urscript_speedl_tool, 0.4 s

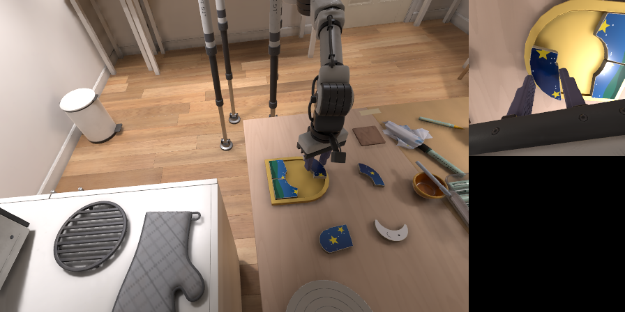R 177 560 401, 1 100 0, -94 1 -34, 37. Base. Camera 603, -7 78 62, 100 9 0

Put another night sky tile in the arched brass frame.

speedl(in_tool([-0.006, 0.002, 0.009, 0.00, 0.00, 0.01]), a=5)
rq_move(193)
set_base([0.000, 0.000, 0.000])
